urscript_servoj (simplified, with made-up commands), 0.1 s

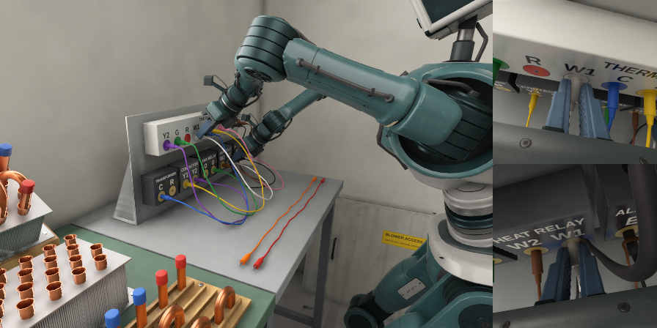R joints 102 25 -123 91 -130 49 -90, 632 -124 934, 70 1 -71, 0 -100 -1, 11. L joints 113 20 -114 89 -113 60 -101, 631 68 1064, 71 0 -71, -1 -100 -1, 11. Torso joints 394. Base. Camera 118 815 1253, 42 -86 -30, -89 -45 2
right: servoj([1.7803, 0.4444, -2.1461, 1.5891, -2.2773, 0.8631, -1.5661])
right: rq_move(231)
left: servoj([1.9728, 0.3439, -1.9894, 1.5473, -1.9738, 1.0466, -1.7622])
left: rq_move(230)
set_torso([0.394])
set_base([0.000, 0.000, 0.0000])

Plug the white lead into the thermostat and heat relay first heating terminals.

right: servoj([1.7789, 0.4427, -2.1462, 1.5848, -2.2743, 0.8613, -1.5693])
right: rq_move(205)
left: servoj([1.9714, 0.3423, -1.9894, 1.5458, -1.9727, 1.0466, -1.7624])
left: rq_move(195)
set_base([0.000, 0.000, -0.0001])
